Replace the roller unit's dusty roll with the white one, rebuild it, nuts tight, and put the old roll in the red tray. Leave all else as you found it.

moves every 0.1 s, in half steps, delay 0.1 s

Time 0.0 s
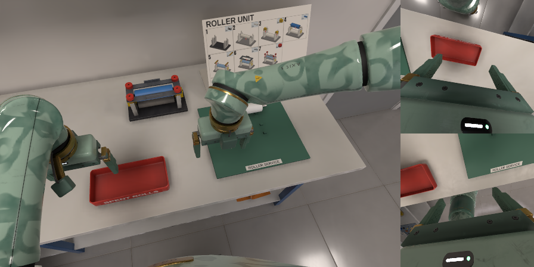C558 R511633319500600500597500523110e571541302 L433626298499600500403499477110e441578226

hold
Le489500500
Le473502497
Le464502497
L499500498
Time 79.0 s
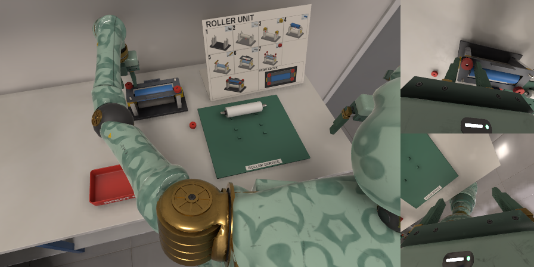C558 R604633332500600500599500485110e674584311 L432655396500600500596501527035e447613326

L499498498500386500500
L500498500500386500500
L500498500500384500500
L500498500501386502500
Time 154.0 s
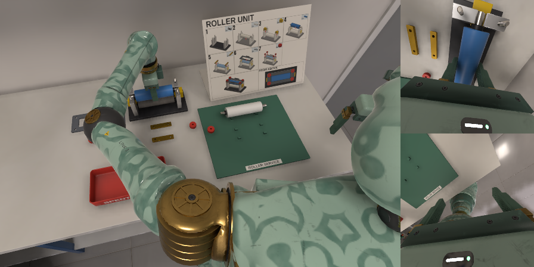C558 R604633332500600500599500485110e674584311 L454663394500600500477500597042e442612323

L502432499
L503426486
L507434467
L513474444
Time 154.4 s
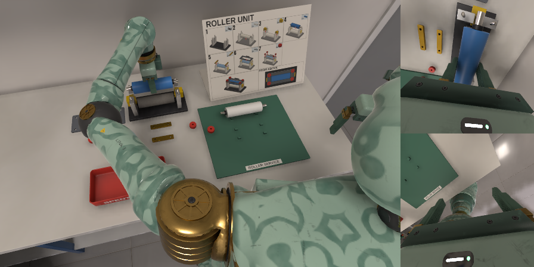C558 R604633332500600500599500485110e674584311 L455651393500600500477500597042e441607323

L517530423
L521570415
L519580416
L518574424
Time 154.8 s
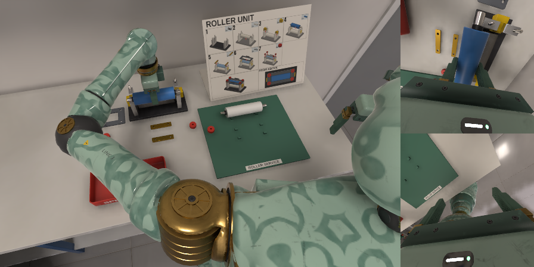C558 R604633332500600500599500485110e674584311 L458655379499600501477499597042e432608312

L517566438
L514562452
L507554467
L503544480
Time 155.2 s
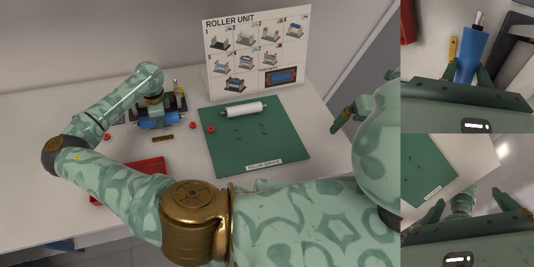C558 R604633332500600500599500485110e674584311 L462671366500600501477499597042e427611302

L501532491
L501520497
hold
hold
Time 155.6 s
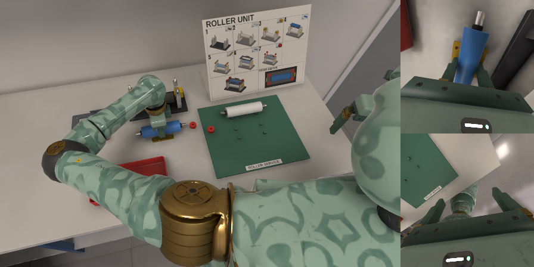C558 R604633332500600500599500485110e674584311 L462679363500600500477500597042e427614301

L499502498500500500514
hold
hold
hold
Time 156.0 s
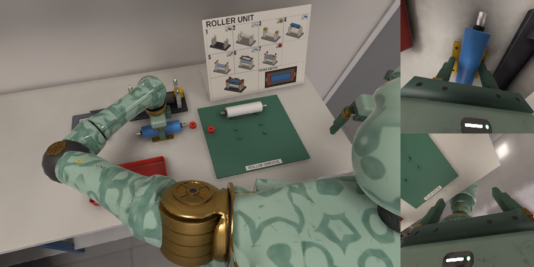C558 R604633332500600500599500485110e674584311 L462679363500600500477500597056e427614301

L500496500
L500484500
L500468500
L500450500
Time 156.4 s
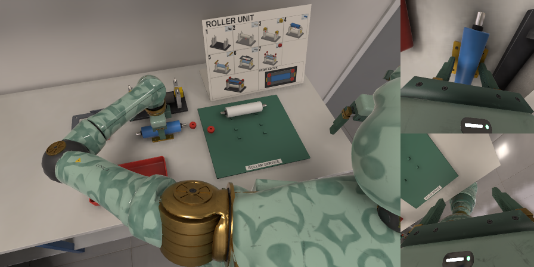C558 R604633332500600500599500485110e674584311 L462678363500600500477500597056e427613301

L494436502
L475430518
L452430536
L432436552
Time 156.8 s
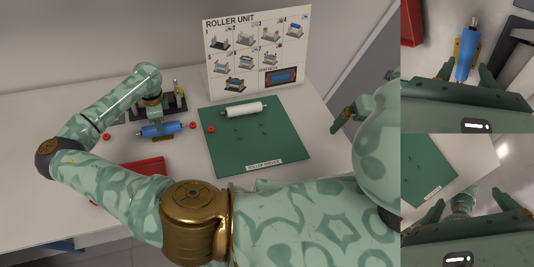C558 R604633331500600500599500485110e674584311 L460665365500600501477499597056e426609301

L422444558
L422452558
L426456554
L434464547
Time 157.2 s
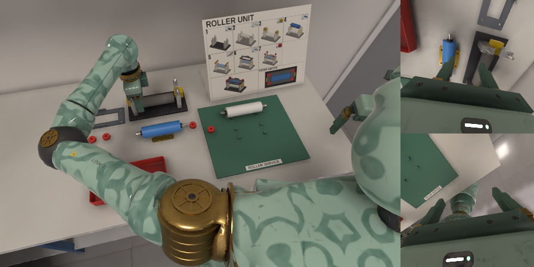C558 R604633332500600500599500485110e674584311 L444652376501600500477500597056e428606306

L442472544
L453488535
L463504527
L478516515
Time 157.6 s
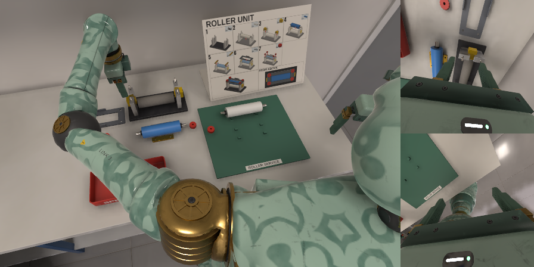C558 R604633332500600500599500485110e674584311 L431647386501600500477501597056e433605315

L491520505
L498514501
hold
hold
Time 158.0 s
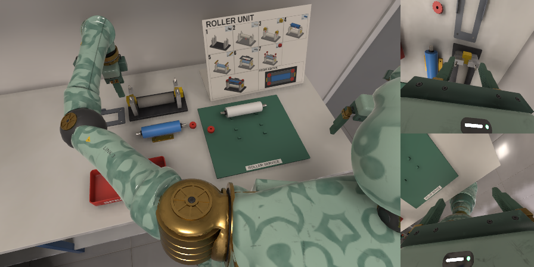C558 R604633332500600500599500485110e674584311 L428650388501600500477500597056e435606317

hold
hold
L500512500500500500490
L500526500e499504498
L502538499
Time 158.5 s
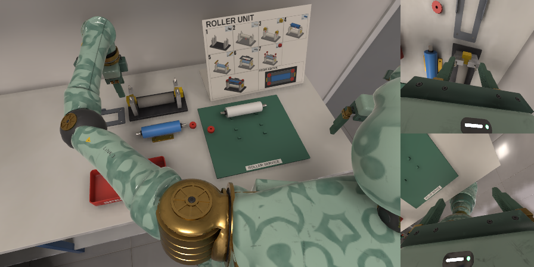C558 R604633332500600500599500485110e674584311 L428651388500600500477500597046e435606316

L500544500
L499548498
L499546498
L500538500
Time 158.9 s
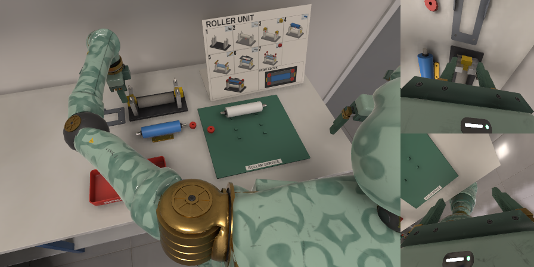C558 R604633332500600500599500485110e674584311 L428661388500600500477500597046e435609316

L502532499
L501524497
L499518498
L500508500
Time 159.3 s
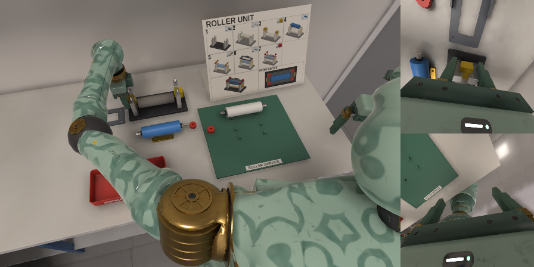C558 R604633332500600500599500485110e674584311 L429668388500600500477500597046e436612316

hold
hold
hold
L499500498501500502460
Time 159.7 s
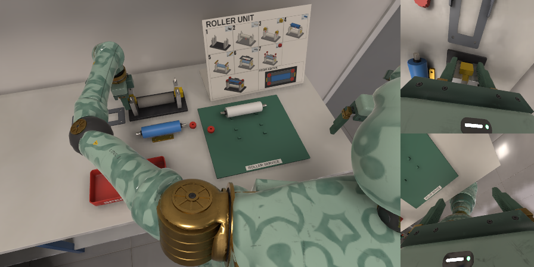C558 R604633332500600500599500485110e674584311 L429669388500600500477500597046e436613316

L499500498501500502460
L499500498500500500471
hold
L499496498
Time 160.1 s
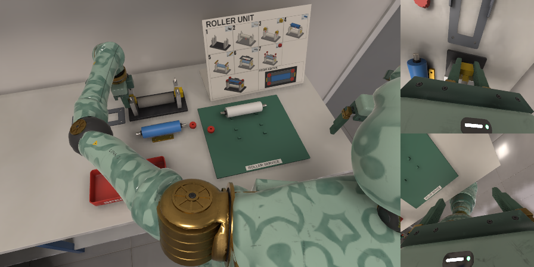C558 R604633332500600500599500485110e674584311 L428669388500600500477500597027e436613316

L499482498
L500462500
L500440500
L496426495
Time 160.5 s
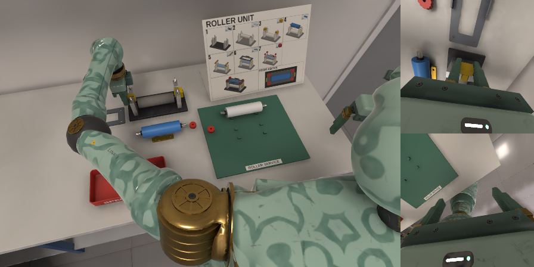C558 R604633332500600500599500485110e674584311 L428664388500600500477500597027e436611316

L468432478
L441452458
L431498437
L435538420
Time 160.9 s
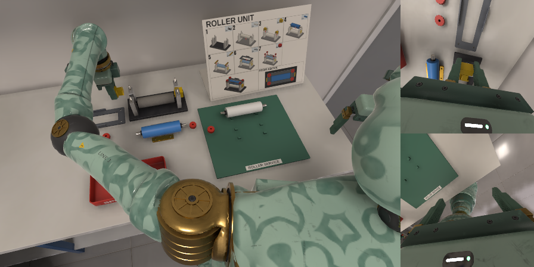C558 R604633332500600500599500485110e674584311 L420652382500600501477499597027e431606312

L474562416
L517570416
L539568427
L540560442
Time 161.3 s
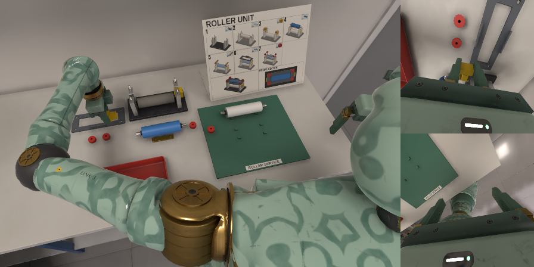C558 R604633332500600500599500485110e674584311 L417666364498600501477499597027e422605294

L534558459
L522552474
L510540488
L504530494
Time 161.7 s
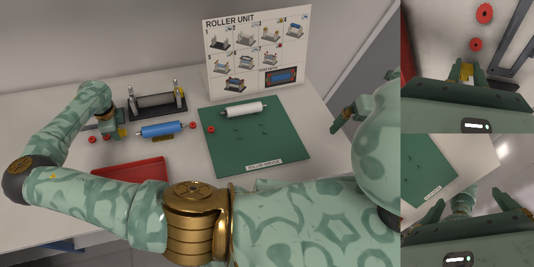C558 R604633332500600500599500485110e674584311 L423678357499600500477500597027e420604287

L501516497
hold
hold
L500500500
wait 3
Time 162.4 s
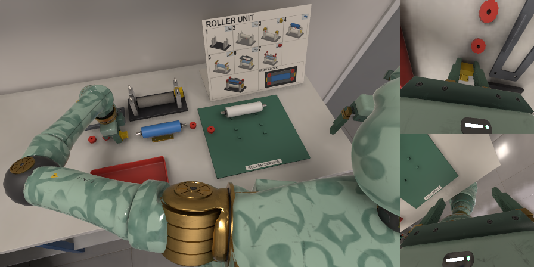C558 R604633332500600500599500485110e674584311 L423680356499600500477500597027e420605287

hold
hold
hold
hold
L500500500500500500517
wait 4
L499490498
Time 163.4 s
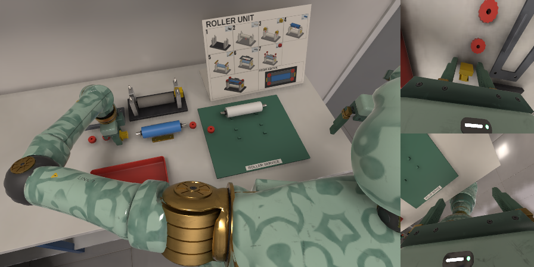C558 R604633332500600500599500485110e674584311 L423680357499600500477500597044e420605287

L499476498
L507456502
L518440508
L544434520
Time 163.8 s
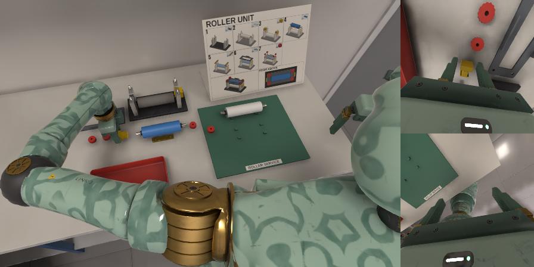C558 R604633332500600500599500485110e674584311 L424675357499600500477499597044e419603286

L575440533
L599448546499500498500
L608456553
L607460562
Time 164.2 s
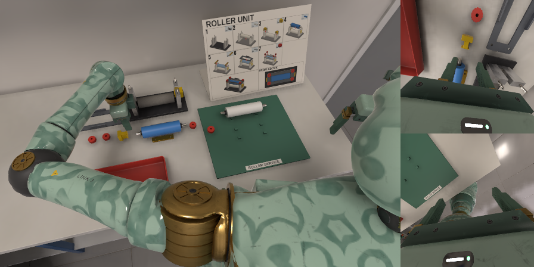C558 R604633331500600500599500485110e674584311 L438662363500600501477499597044e421605293

L600466571
L594472578
L589474582
L578478575501500502500
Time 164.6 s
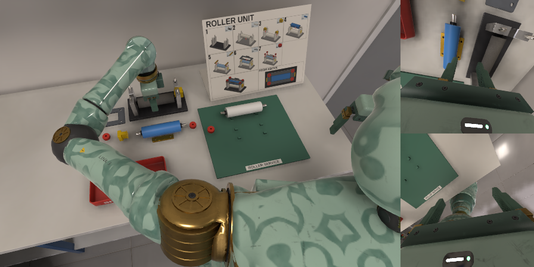C558 R604633332500600500599500485110e674584311 L460655378500600500477500597044e432610312

L567482569
L554488558
L545490549
L532494539
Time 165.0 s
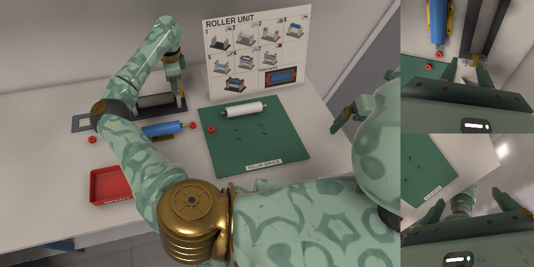C558 R604633332500600500599500485110e674584311 L475651393500600499477500597044e447610328

L522496530
L513498517
hold
hold
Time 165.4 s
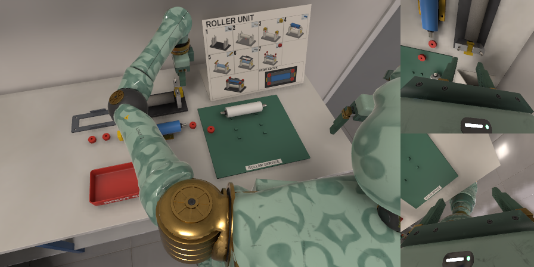C558 R604633332500600500599500485110e674584311 L481650400500600500477500597044e455608334

hold
hold
L500502500500500500503
L500512500
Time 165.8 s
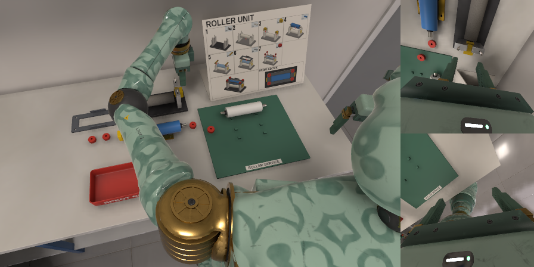C558 R604633332500600500599500485110e674584311 L481650400500600500477500597044e455609334

L500524500
L497538499
L497546499
L500548500500498500500
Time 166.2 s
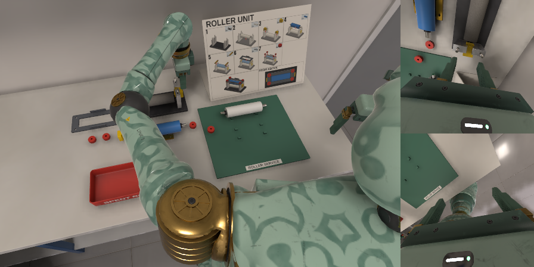C558 R604633332500600500599500485110e674584311 L480655400500600500477500597047e456611333

L500546500
L500542500
L499532498
L501524497
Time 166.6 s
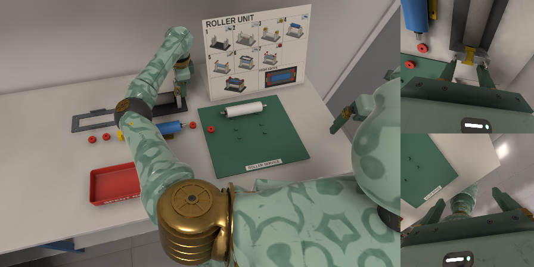C558 R604633332500600500599500485110e674584311 L480665401500600500476500597047e457616333

L499518498
L500510500
L500502500
hold
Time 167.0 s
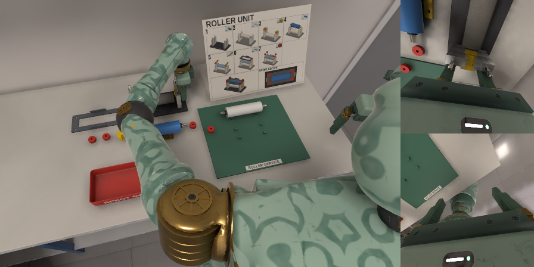C558 R604633332500600500599500485110e674584311 L480670400500600500476500597047e457618332

hold
L499498498500500500460
L500498500500500500460
L500500500500500500461
hold
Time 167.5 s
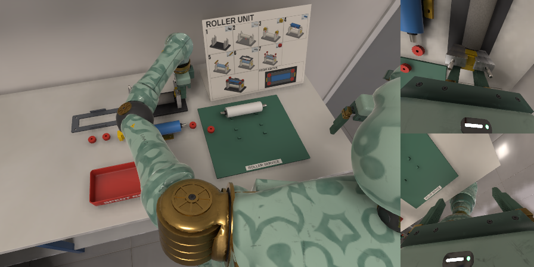C558 R604633332500600500599500485110e674584311 L480670400500600500476500597027e457618332

L499496498
L499484498
L500466500
L500446500
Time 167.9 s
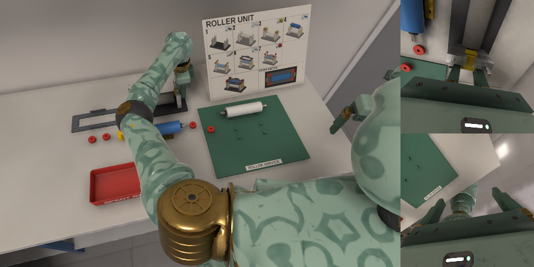C558 R604633332500600500599500485110e674584311 L480667400500600500476500597027e457618332

L503432497
L517428489
L534440476
L556490461
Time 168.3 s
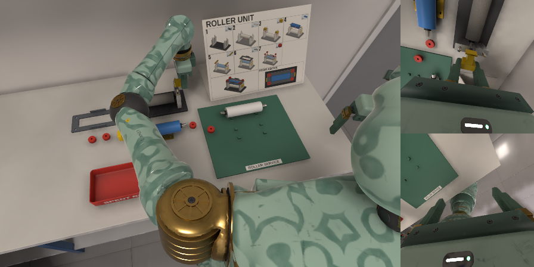C558 R604633332500600500599500485110e674584311 L483653399500600500476500597027e455611333

L573540451
L578566447499502498500
L571566451
L563562457
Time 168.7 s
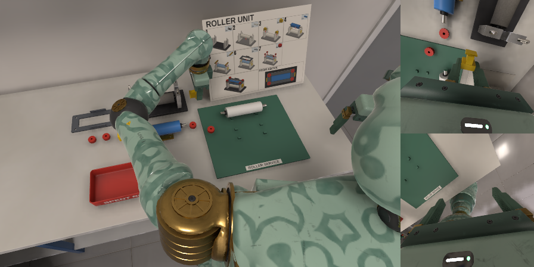C558 R604633332500600500599500485110e674584311 L498662389500600501477499597027e455615332

L550558464
L537554473
L521546483
L512538491
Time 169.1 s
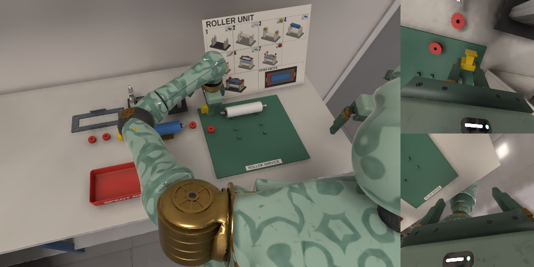C558 R604633332500600500599500485110e674584311 L507674383500600500477500597027e457622330

L503528497
hold
hold
L499504498
hold
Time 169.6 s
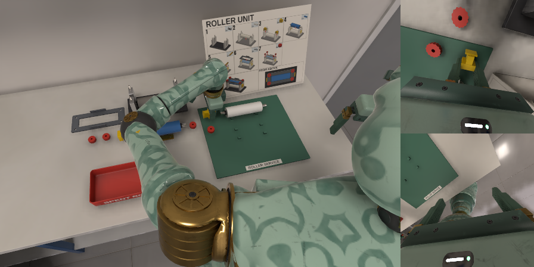C558 R604633331500600500599500485110e674584311 L508679382500600500477500597027e458625330

L500500500
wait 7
L500500500500500500517
hold
hold
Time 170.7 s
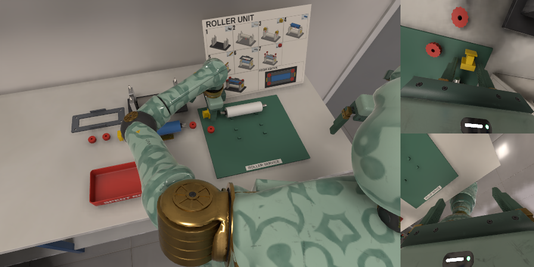C558 R604633332500600500599500485110e674584311 L508679382500600500477500597044e458625330

L499490498
L499478498
L499458498
L500440500
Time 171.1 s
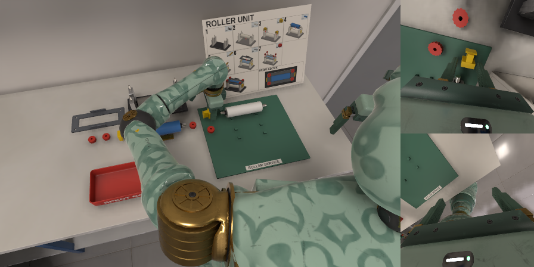C558 R604633332500600500599500485110e674584311 L508674382500600500477500597044e457623330

L484426504
L462420508
L435428514
L407442521
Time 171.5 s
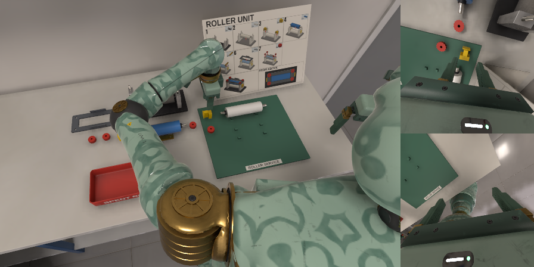C558 R604633332500600500599500485110e674584311 L503660383500600501477499597044e454616331

L392456524
L390464525
L392466524
L397470522
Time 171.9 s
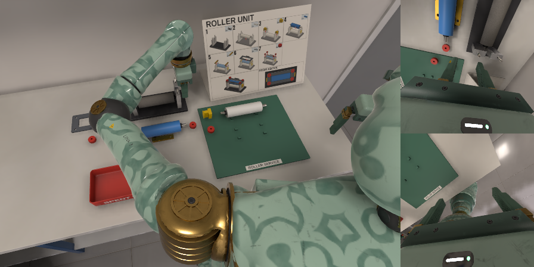C558 R604633332500600500599500485110e674584311 L480650388501600500477500597044e446609327

L409476520
L419480518501498502500
L433492515
L447508512
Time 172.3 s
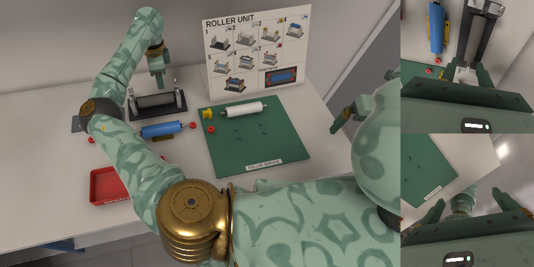C558 R604633332500600500599500485110e674584311 L461646393501600500476500597044e442606324

L466518507
L484522502
L496518500
hold
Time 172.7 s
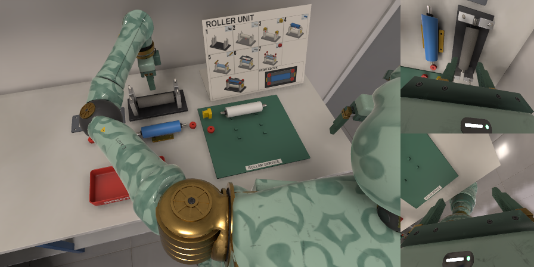C558 R604633332500600500599500485110e674584311 L454650394500600500476500597044e442607324

hold
hold
hold
L500500500500500500512
hold
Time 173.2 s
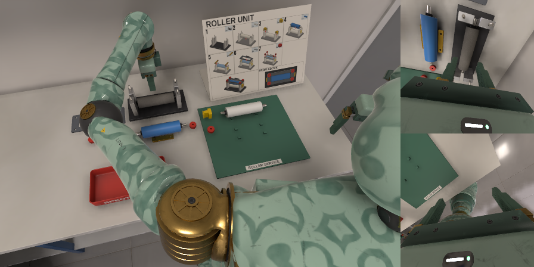C558 R604633332500600500599500485110e674584311 L454650394500600500476500597044e442608324

hold
hold
L502502499
L502514499
L502530499
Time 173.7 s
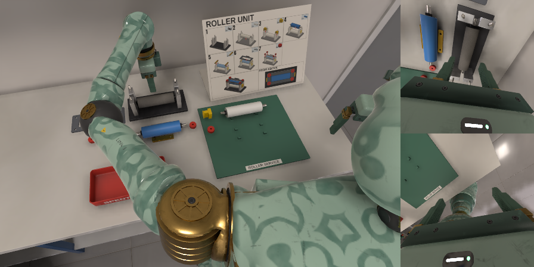C558 R604633332500600500599500485110e674584311 L454650394500600500476500597056e442608324

L502548499500502500500
L502558499
L502560499
L499558498
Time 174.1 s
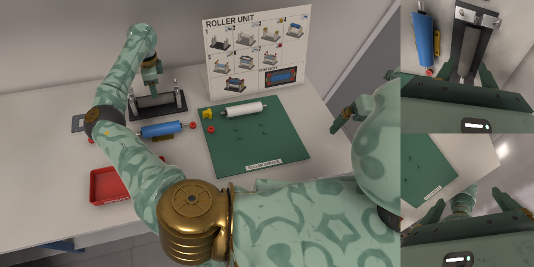C558 R604633332500600500599500485110e674584311 L455660394500600500477500597056e443612323

L499550498
L499540498
L500530500
L502520499
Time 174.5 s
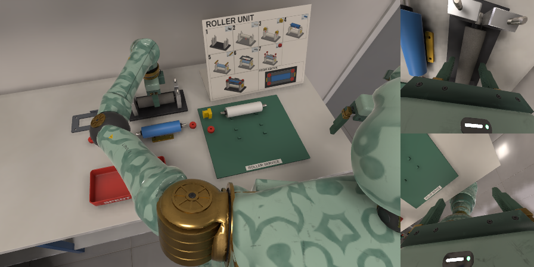C558 R604633332500600500599500485110e674584311 L455671394500600500477500597056e444617323

L501510497
L499502498
hold
hold
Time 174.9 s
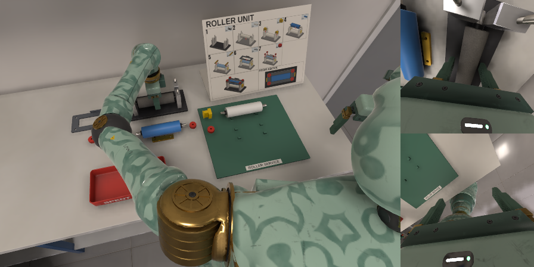C558 R604633332500600500599500485110e674584311 L455674394500600500477500597056e445619323

L500498500500500500460
L500498500500500500460
L502498499500500500460
L502498499500500500490
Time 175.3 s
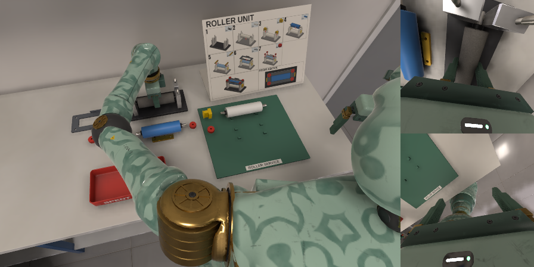C558 R604633332500600500599500485110e674584311 L455674394500600500477500597039e445619323

L500496500500500500490
L499482498500500500490
L499462498
L500442500
L502422499
